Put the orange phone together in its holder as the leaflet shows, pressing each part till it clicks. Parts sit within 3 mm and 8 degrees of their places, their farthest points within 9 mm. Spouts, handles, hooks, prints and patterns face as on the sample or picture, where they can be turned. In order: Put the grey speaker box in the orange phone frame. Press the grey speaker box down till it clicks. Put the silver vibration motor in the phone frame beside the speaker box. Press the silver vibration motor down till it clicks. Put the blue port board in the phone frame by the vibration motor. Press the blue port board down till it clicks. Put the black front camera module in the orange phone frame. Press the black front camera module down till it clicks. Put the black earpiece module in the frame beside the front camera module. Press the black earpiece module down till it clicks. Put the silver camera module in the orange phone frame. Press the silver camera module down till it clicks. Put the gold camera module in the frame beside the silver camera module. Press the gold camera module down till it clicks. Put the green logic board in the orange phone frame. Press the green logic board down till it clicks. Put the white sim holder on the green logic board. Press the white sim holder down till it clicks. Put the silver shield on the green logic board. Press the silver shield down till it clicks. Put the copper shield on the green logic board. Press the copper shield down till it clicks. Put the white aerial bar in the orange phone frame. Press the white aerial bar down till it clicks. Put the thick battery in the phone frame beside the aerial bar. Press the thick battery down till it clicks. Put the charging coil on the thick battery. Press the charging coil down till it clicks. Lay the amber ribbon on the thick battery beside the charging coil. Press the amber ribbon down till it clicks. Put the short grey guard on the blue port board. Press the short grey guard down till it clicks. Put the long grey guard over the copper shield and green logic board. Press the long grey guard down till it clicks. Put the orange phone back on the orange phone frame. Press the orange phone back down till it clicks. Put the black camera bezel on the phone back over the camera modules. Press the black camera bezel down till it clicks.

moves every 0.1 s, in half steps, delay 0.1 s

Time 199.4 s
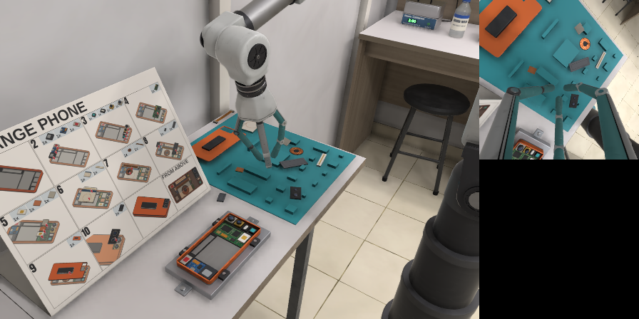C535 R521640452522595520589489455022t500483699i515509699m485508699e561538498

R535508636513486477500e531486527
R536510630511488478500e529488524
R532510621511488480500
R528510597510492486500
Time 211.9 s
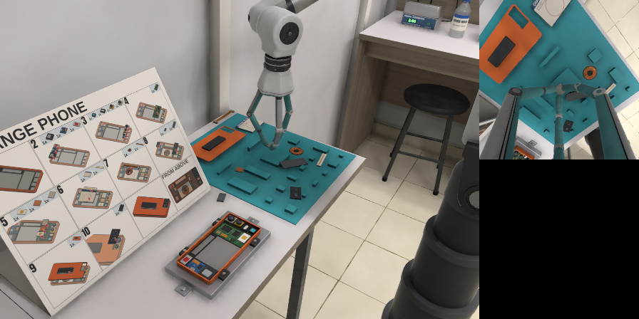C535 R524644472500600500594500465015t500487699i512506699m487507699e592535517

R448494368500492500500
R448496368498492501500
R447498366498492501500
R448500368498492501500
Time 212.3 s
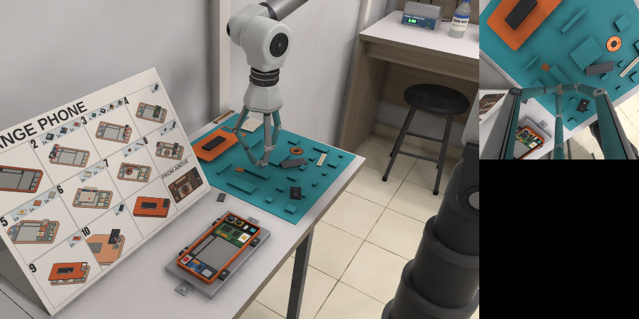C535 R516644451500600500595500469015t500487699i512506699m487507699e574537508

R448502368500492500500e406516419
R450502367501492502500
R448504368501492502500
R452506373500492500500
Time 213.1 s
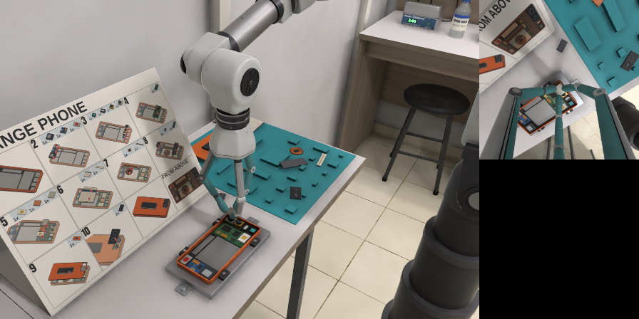C535 R499646411501600500598499478015t500487699i512506699m487507699e547544480

hold
hold
hold
hold
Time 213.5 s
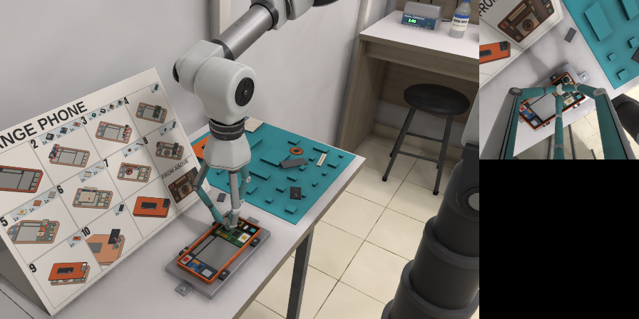C535 R497647406500600500598500478015t500487699i512506699m487507699e544545476

R501510494506500505500
R503520493511500509500
R503522493512500511500
R503516493510500508500
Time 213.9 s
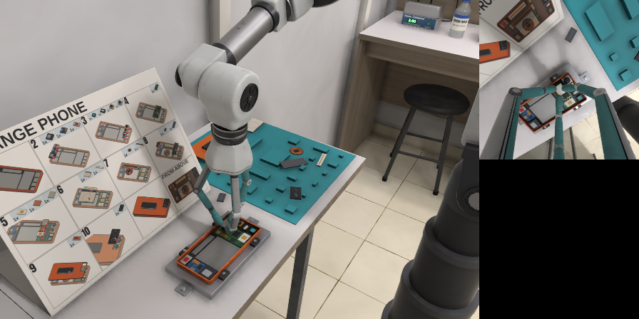C535 R497649406497600504598503478015t500487699i512506699m487507699e544545475

R502508496
hold
hold
hold
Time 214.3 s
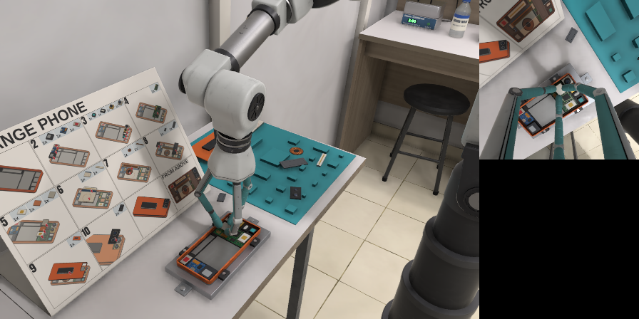C535 R497650406495600507597507478015t500487699i513506699m488507699e543545473

Rt500504499i493497498m507497498
Rt500501500i496500499m503499499
R501496497t500498500i500502500m499501500
R501488497t500497501i502503501m498502501
R501484497t500496501m497502501
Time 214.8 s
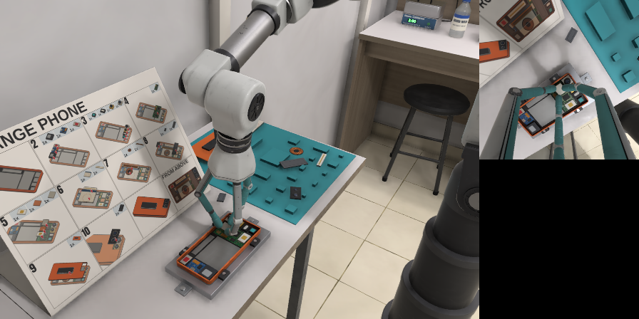C535 R497650406495600507597507478015t500486699i513506699m488506699e543545473

R501482497
R501486497t500499500m499501500
hold
hold
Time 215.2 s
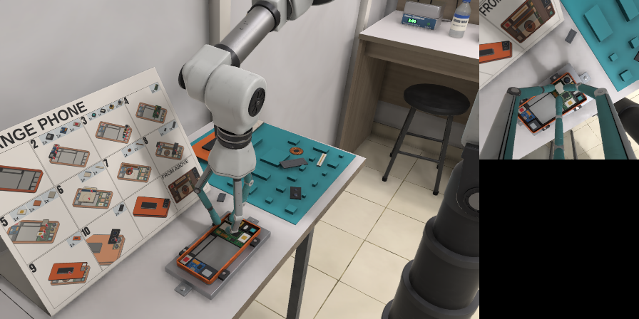C535 R498648406495600507597507478021t500483700i514508700m485508700e543544473

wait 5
R500500500499500498500t500505500i495497500m504497500
R501500502496500498500
R499500503495500496500t500505500i495497500m504497500
R499500503495500496500t500505500i495497500m504498500
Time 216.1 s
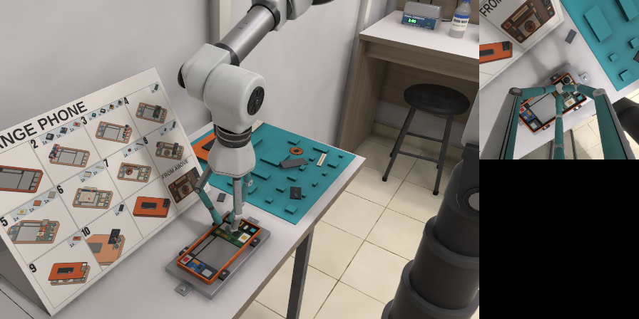C535 R498648406495600506597506478016t500486700i512507700m487507700e543544473

R499502503495500496500t500505500i495497500m504498500
R499502503494500495500t500505500i495497500m504498500
R501502502494500495500t500505500i495497500m504498500
R501502502495500496500t500505500m504498500
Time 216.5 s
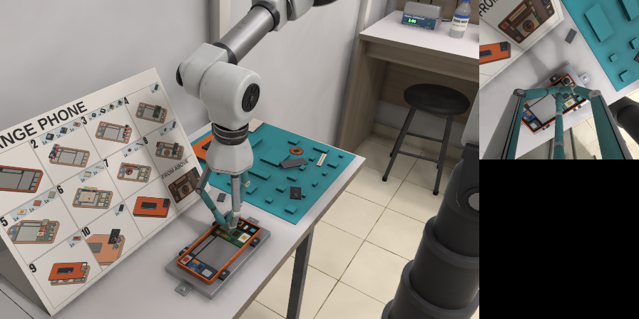C535 R497648407497600503598503478003t500492700i506503700m492504700e544545475

R500506500496500498500i497498499m505497500
R501510497t500506497i492495496m507496497
R501520497t500506497
R501528497t500507498
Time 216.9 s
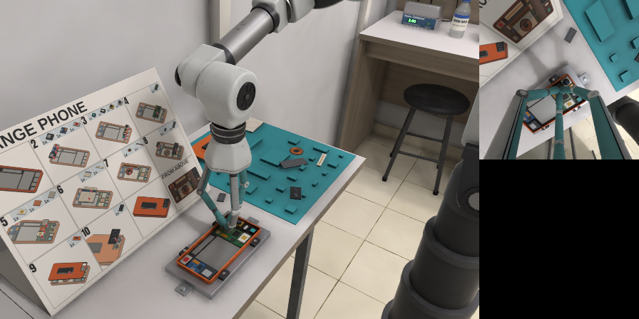C535 R498649407500600500598500478000t500495700i505503701m494503700e545546476

R501536497m507496497
R501544497t500510497i488492496m511493496
R502544499t500513495i483489493m515490493
R503544498m515490494
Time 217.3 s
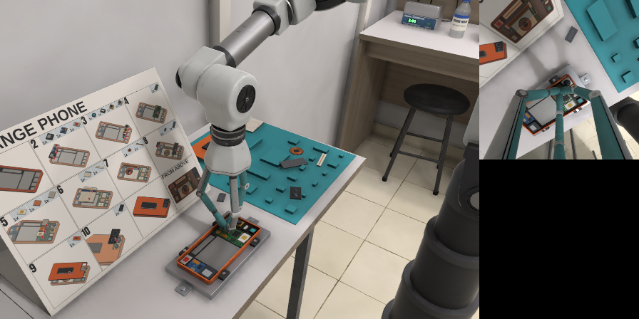C535 R497650407499600500598501478000t500496699i504504699m495504699e545547476

R503544498t500512496
hold
hold
R503516498t500509497i487490495m512491495
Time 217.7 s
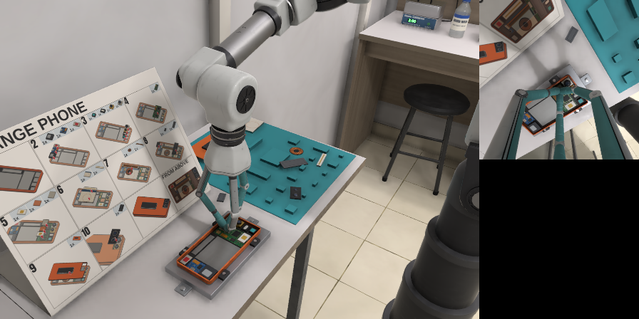C535 R497650407499600500598501478000t500497698i504504698m495504698e545548475

R504492499t500500499i496496498m504496498
R506478513501498497500t500491501i506502501m494502501
R507466532500494500500t500488501i510505501m491505501
R511458563500488500500
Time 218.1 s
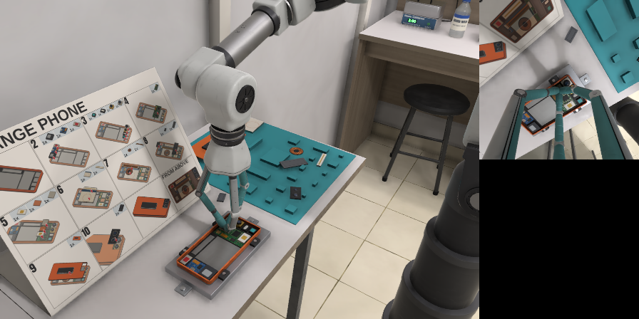C535 R497650407500600500598500478000t500493699i505503698m494503698e545547476

R516462591500482500500e545462573
R518470611500478500500e554464579
R518476618500474500500
R519482620500474500500
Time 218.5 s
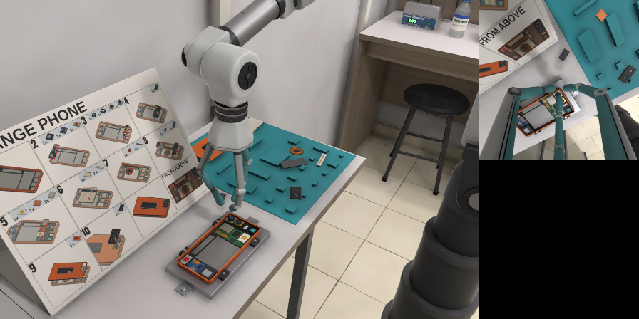C535 R499645418500600500599500485019t500484699i514508699m486508699e551541486

R519486620502474499500
R518490621502474499500
R516492620502474499500
R516496615500474500500
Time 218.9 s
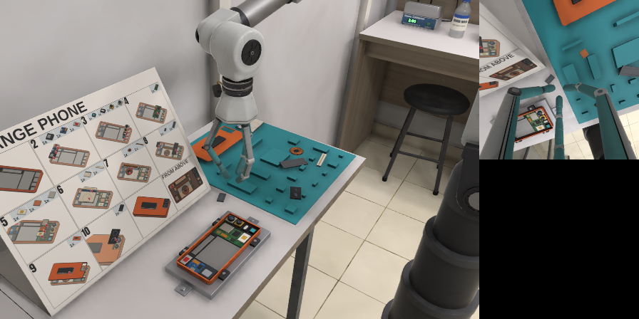C535 R502642440500600500600500501019t500484699i514508699m486508699e562538498

R517498607500478500500
R513502586500482500500
R509504562502488499500
R505504535
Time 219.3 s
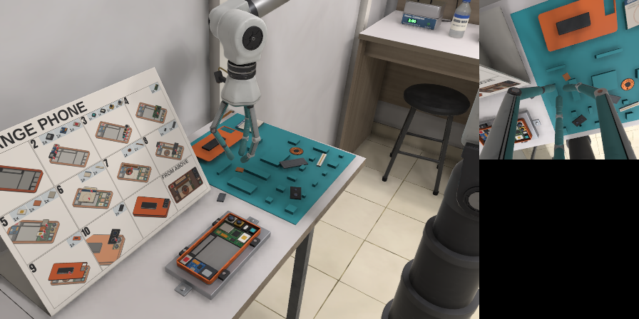C535 R505642458500600499599500514019t500484699i514508699m486508699e573537507

hold
hold
hold
hold
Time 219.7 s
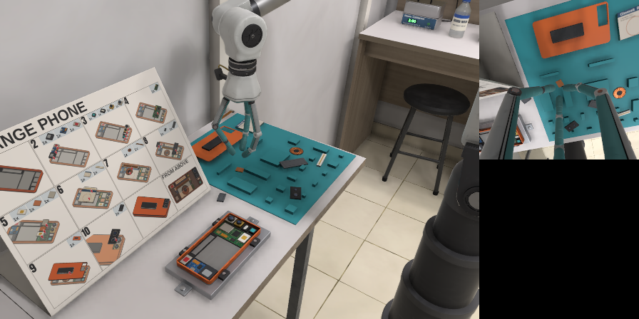C535 R505642463500600500598500517019t500484699i514508699m486508699e575537508

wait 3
R501536497
R501570497
R502576496
R501556497
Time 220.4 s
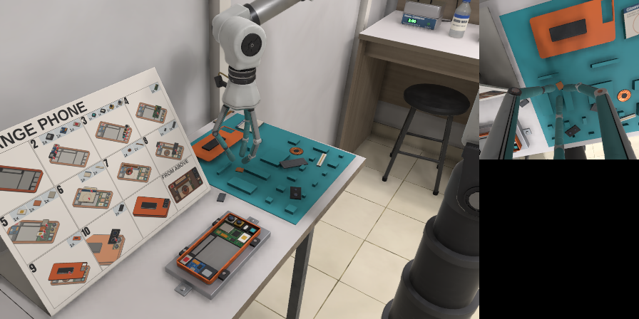C535 R505647463500600500598500517019t500484699i514508699m486508699e574540507

R499530496
R501516497e498506497
hold
hold
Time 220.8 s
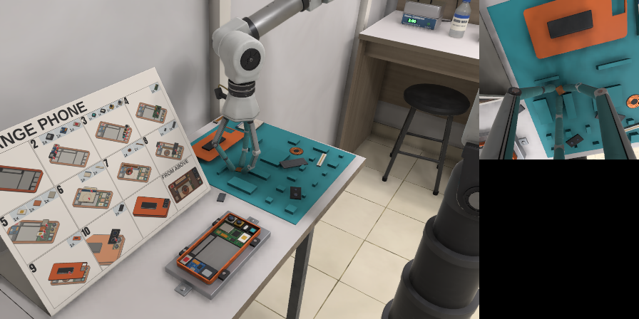C535 R505655463500600500599500517019t500484699i514508699m486508699e573544506

hold
hold
Rt500505500i496497500m504497500
hold
hold
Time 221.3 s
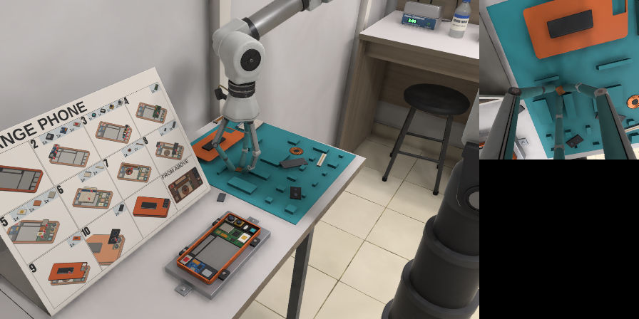C535 R505655463500600500598500517018t500485700i513508699m487508699e573543506

Rt500504498i495497498m505497498
Rt500507497i490494496m510495496
Rm509495497
hold
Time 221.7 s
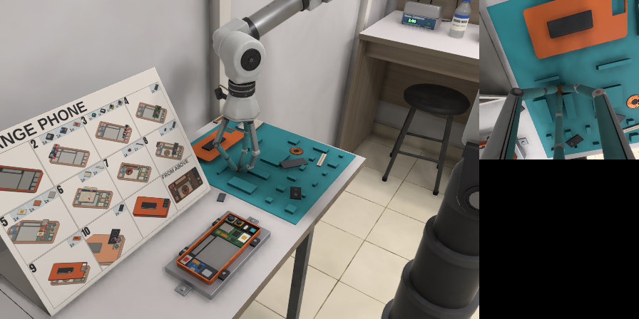C535 R505655463500600500599500517010t500489699i510506699m490506699e573543506

hold
R501496497
R501490497
R501482497
R501472497
